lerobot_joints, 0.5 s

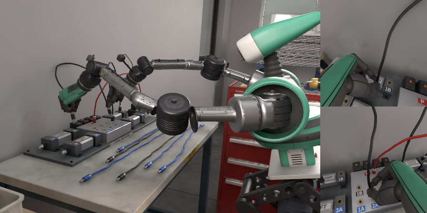R joints 124 -1 -104 55 80 -60 105, 722 111 157, 19 50 -84, 86 -50 -11, 0, tips 17 40 124, 17 55 126, 7 44 65, -10 42 58, -21 41 52. L joints 99 33 -58 57 55 -69 69, 794 255 154, 27 -46 -85, -78 -62 9, 0, tips 15 -39 125, 16 -57 126, 7 -44 69, -10 -41 61, -21 -40 56. Torso joints 134. Base. Camera 76 1103 413, 38 -90 -21, -92 -40 5
{"right_j1.pos": 123.8, "right_j2.pos": -0.5, "right_j3.pos": -104.4, "right_j4.pos": 54.6, "right_j5.pos": 80.3, "right_j6.pos": -60.3, "right_j7.pos": 104.7, "right_grip.pos": 0, "right_thumb_x.pos": 16.7, "right_thumb_y.pos": 39.7, "right_thumb_z.pos": 123.6, "right_index_x.pos": 17.2, "right_index_y.pos": 55.1, "right_index_z.pos": 126.3, "right_middle_x.pos": 6.7, "right_middle_y.pos": 44.1, "right_middle_z.pos": 65.2, "right_ring_x.pos": -9.8, "right_ring_y.pos": 42.3, "right_ring_z.pos": 57.9, "right_little_x.pos": -21.4, "right_little_y.pos": 40.8, "right_little_z.pos": 52.3, "left_j1.pos": 98.7, "left_j2.pos": 33.1, "left_j3.pos": -57.5, "left_j4.pos": 56.8, "left_j5.pos": 54.6, "left_j6.pos": -68.9, "left_j7.pos": 68.6, "left_grip.pos": 0, "left_thumb_x.pos": 15.4, "left_thumb_y.pos": -39.5, "left_thumb_z.pos": 125.0, "left_index_x.pos": 15.8, "left_index_y.pos": -57.0, "left_index_z.pos": 126.4, "left_middle_x.pos": 6.5, "left_middle_y.pos": -43.8, "left_middle_z.pos": 68.9, "left_ring_x.pos": -9.8, "left_ring_y.pos": -41.2, "left_ring_z.pos": 61.3, "left_little_x.pos": -21.2, "left_little_y.pos": -39.9, "left_little_z.pos": 55.6, "t1.pos": 134.2, "forward.pos": 0.0, "left.pos": 0.0, "turn_left.pos": 0.0}

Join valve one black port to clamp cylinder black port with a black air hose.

{"right_j1.pos": 112.5, "right_j2.pos": -8.6, "right_j3.pos": -95.6, "right_j4.pos": 41.1, "right_j5.pos": 61.9, "right_j6.pos": -53.2, "right_j7.pos": 105.6, "right_grip.pos": 0, "right_thumb_x.pos": 17.3, "right_thumb_y.pos": 58.1, "right_thumb_z.pos": 116.5, "right_index_x.pos": 20.4, "right_index_y.pos": 31.8, "right_index_z.pos": 116.0, "right_middle_x.pos": 6.7, "right_middle_y.pos": 44.1, "right_middle_z.pos": 65.5, "right_ring_x.pos": -9.8, "right_ring_y.pos": 42.4, "right_ring_z.pos": 58.2, "right_little_x.pos": -21.1, "right_little_y.pos": 40.6, "right_little_z.pos": 53.3, "left_j1.pos": 95.3, "left_j2.pos": 27.7, "left_j3.pos": -58.0, "left_j4.pos": 50.8, "left_j5.pos": 49.9, "left_j6.pos": -54.3, "left_j7.pos": 72.0, "left_grip.pos": 0, "left_thumb_x.pos": 15.6, "left_thumb_y.pos": -48.0, "left_thumb_z.pos": 122.0, "left_index_x.pos": 17.3, "left_index_y.pos": -47.2, "left_index_z.pos": 123.0, "left_middle_x.pos": 6.5, "left_middle_y.pos": -43.8, "left_middle_z.pos": 69.3, "left_ring_x.pos": -9.9, "left_ring_y.pos": -41.3, "left_ring_z.pos": 61.7, "left_little_x.pos": -21.3, "left_little_y.pos": -40.0, "left_little_z.pos": 55.2, "t1.pos": 133.8, "forward.pos": -0.1, "left.pos": 0.0, "turn_left.pos": 0.0}
